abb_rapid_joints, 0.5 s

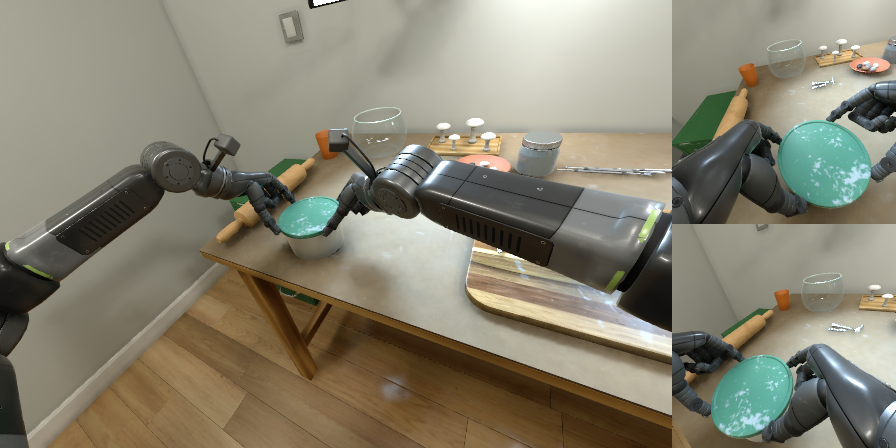R joints 119 -12 -93 58 82 -35 81, 618 315 80, -18 71 -68, 97 25 -1, 62, tips 12 -5 124, 13 100 125, 6 44 68, -10 41 61, -22 40 55. L joints -37 97 72 99 93 -58 41, 588 422 79, 11 -40 -91, -96 -27 0, 57, tips 16 2 124, 15 -97 126, 6 -44 74, -10 -40 66, -22 -39 59. Torso joints 68. Head 31 18. Camera 269 51 377, 64 49 -60, 48 -86 -19
T_ROB_R: MoveAbsJ [119.0,-11.6,-93.2,58.2,82.0,-34.6,80.5], vmax, fine, tool0;
T_ROB_R: g_MoveTo 62.1;
T_ROB_R: Set_thumb [12.1,-5.2,124.1];
T_ROB_R: Set_index [13.2,99.5,125.0];
T_ROB_R: Set_middle [6.0,44.3,68.0];
T_ROB_R: Set_ring [-9.7,41.2,60.7];
T_ROB_R: Set_little [-21.8,40.3,54.9];
T_ROB_L: MoveAbsJ [-37.4,97.4,72.0,98.9,93.3,-58.4,40.6], vmax, fine, tool0;
T_ROB_L: g_MoveTo 57.3;
T_ROB_L: Set_thumb [15.6,2.1,124.5];
T_ROB_L: Set_index [14.9,-96.8,125.7];
T_ROB_L: Set_middle [6.3,-43.6,73.8];
T_ROB_L: Set_ring [-9.9,-40.0,65.7];
T_ROB_L: Set_little [-21.7,-39.2,59.2];
Set_torso [68.0];
Set_head [30.9,18.3];

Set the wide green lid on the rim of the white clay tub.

T_ROB_R: MoveAbsJ [118.0,-7.5,-92.4,62.7,80.5,-32.4,82.1], vmax, fine, tool0;
T_ROB_R: g_MoveTo 65.8;
T_ROB_R: Set_thumb [12.4,-8.1,124.0];
T_ROB_R: Set_index [13.3,101.8,124.6];
T_ROB_R: Set_middle [6.0,44.3,68.1];
T_ROB_R: Set_little [-21.5,40.3,55.0];
T_ROB_L: MoveAbsJ [-35.7,97.7,72.4,98.2,93.9,-60.5,39.9], vmax, fine, tool0;
T_ROB_L: g_MoveTo 61.1;
T_ROB_L: Set_thumb [18.3,6.0,124.6];
T_ROB_L: Set_index [16.5,-98.5,125.7];
T_ROB_L: Set_middle [6.3,-43.6,73.7];
T_ROB_L: Set_ring [-10.0,-40.1,65.8];
T_ROB_L: Set_little [-21.5,-39.2,59.2];
Set_head [30.9,18.5];
